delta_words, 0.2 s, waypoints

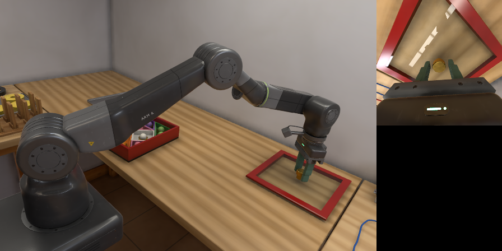R 425 504 742, 0 100 0, -2 0 100, 46. Base. Camera 538, 4 44 90, 100 -9 0

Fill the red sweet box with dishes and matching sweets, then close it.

R right 0 tipaway 0 close 40 B500500500
